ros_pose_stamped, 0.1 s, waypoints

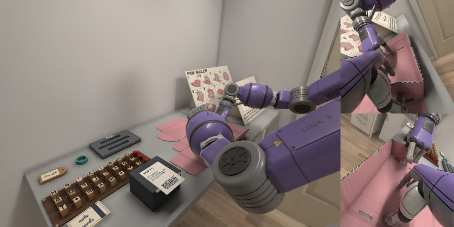R 505 -95 17, -4 0 -100, 2 100 0, 44, tips 15 7 125, 15 89 126, 6 44 73, -10 40 65. L 474 33 29, 2 -11 -99, -20 97 -11, 28, tips 17 -17 107, 16 -77 108, 6 -44 74, -10 -40 66. Base. Camera 177 614 449, 62 -68 -39, -73 -68 1
right_pose: {position: {x: 0.5053, y: -0.0955, z: 0.0172}, orientation: {x: -0.008, y: -1.000, z: 0.001, w: 0.019}}
right_gripper: {position: 0.0443}
right_thumb: {thumb_x: 0.0154, thumb_y: 0.0073, thumb_z: 0.1251}
right_index: {index_x: 0.0146, index_y: 0.0895, index_z: 0.1258}
right_middle: {middle_x: 0.0063, middle_y: 0.0437, middle_z: 0.0726}
right_ring: {ring_x: -0.0099, ring_y: 0.0403, ring_z: 0.0646}
left_pose: {position: {x: 0.4744, y: 0.0328, z: 0.0285}, orientation: {x: -0.099, y: 0.994, z: -0.055, w: 0.005}}
left_gripper: {position: 0.0283}
left_thumb: {thumb_x: 0.0168, thumb_y: -0.0169, thumb_z: 0.1066}
left_index: {index_x: 0.0160, index_y: -0.0769, index_z: 0.1078}
left_middle: {middle_x: 0.0063, middle_y: -0.0436, middle_z: 0.0743}
left_ring: {ring_x: -0.0099, ring_y: -0.0402, ring_z: 0.0659}
base: {forward: 0.0000, left: 0.0000, turn_left: 0.000}

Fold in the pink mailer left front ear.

right_pose: {position: {x: 0.5021, y: -0.0985, z: 0.0029}, orientation: {x: -0.008, y: -1.000, z: 0.001, w: 0.027}}
right_gripper: {position: 0.0524}
right_thumb: {thumb_x: 0.0146, thumb_y: 0.0014, thumb_z: 0.1244}
right_index: {index_x: 0.0150, index_y: 0.0933, index_z: 0.1256}
right_middle: {middle_x: 0.0064, middle_y: 0.0438, middle_z: 0.0721}
right_ring: {ring_x: -0.0099, ring_y: 0.0400, ring_z: 0.0638}
left_pose: {position: {x: 0.4599, y: -0.0021, z: 0.0227}, orientation: {x: -0.089, y: 0.994, z: -0.055, w: 0.003}}
left_gripper: {position: 0.0276}
left_thumb: {thumb_x: 0.0158, thumb_y: -0.0179, thumb_z: 0.1066}
left_index: {index_x: 0.0159, index_y: -0.0776, index_z: 0.1082}
left_middle: {middle_x: 0.0063, middle_y: -0.0433, middle_z: 0.0748}
left_ring: {ring_x: -0.0099, ring_y: -0.0402, ring_z: 0.0660}
base: {forward: -0.0006, left: -0.0001, turn_left: 0.000}
